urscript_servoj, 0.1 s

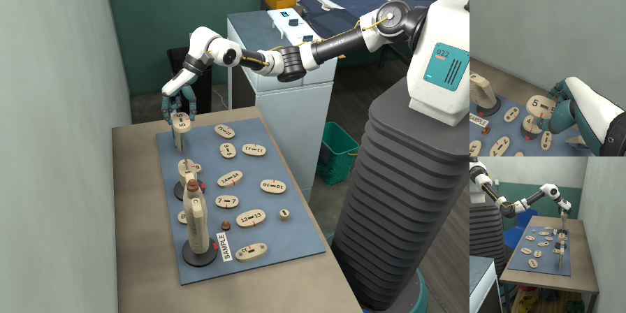R joints 31 48 89 45 -79 35, 549 -502 311, 16 30 -94, 87 -49 -1, 30, tips 15 16 124, 16 77 125, 6 45 63, -10 42 56, -22 42 51. Torso joints 457. Base. Camera 1060 233 979, -52 -52 -68, -71 70 0
servoj([0.5442, 0.8383, 1.5478, 0.7806, -1.3865, 0.6056])
rq_move(174)
set_thumb([0.015, 0.016, 0.124])
set_index([0.016, 0.077, 0.125])
set_middle([0.006, 0.045, 0.063])
set_ring([-0.010, 0.042, 0.056])
set_little([-0.022, 0.042, 0.051])
set_torso([0.457])
set_base([0.000, 0.000, 0.0000])

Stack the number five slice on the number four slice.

servoj([0.5279, 0.8383, 1.5484, 0.7805, -1.3700, 0.6067])
rq_move(215)
set_thumb([0.016, 0.031, 0.122])
set_index([0.016, 0.062, 0.123])
set_ring([-0.011, 0.042, 0.057])
set_little([-0.022, 0.042, 0.050])
set_base([0.000, 0.000, 0.0001])
